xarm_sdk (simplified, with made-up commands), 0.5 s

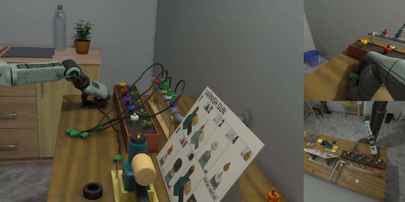R 67 560 -2, -41 17 -90, 37 93 0, 13, tips 23 33 129, 23 79 131, 8 52 89, -13 49 80. Base. Camera 1332 -272 564, -69 64 -33, 66 74 7
arm.set_servo_cartesian([66.9, 559.5, -1.8, 179.8, -26.4, 158.2])
arm.set_gripper_position(96)
arm.move_thumb(22.5, 33.5, 128.6)
arm.move_index(23.1, 78.9, 130.6)
arm.move_middle(8.2, 52.2, 89.2)
arm.move_ring(-13.4, 48.6, 79.9)
base.move(0.0, 0.0, 0.0)

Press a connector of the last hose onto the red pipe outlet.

arm.set_servo_cartesian([66.9, 559.4, -2.5, 179.7, -26.4, 158.2])
arm.set_gripper_position(25)
arm.move_thumb(22.0, 38.1, 128.7)
arm.move_index(24.0, 69.3, 130.7)
arm.move_middle(7.7, 52.3, 89.3)
arm.move_ring(-13.4, 48.1, 79.8)
base.move(-0.1, 0.0, 0.0)
